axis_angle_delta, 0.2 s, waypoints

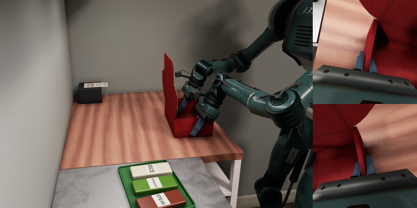R 499 -191 22, 49 2 -87, 7 -100 1, 10. L 474 38 22, 49 5 -87, 9 -100 -1, 10. Base. Camera 655 1067 508, -4 -94 -34, -100 4 0

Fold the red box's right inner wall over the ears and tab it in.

right position: 5.4 4.9 -0.2; rotation: -0.36 -0.22 -0.90 1.4; gripper: 0.9
left position: 5.7 4.8 -0.1; rotation: 0.14 -0.95 -0.27 1.7; gripper: 0.9
base: 0.0 0.0 0.0
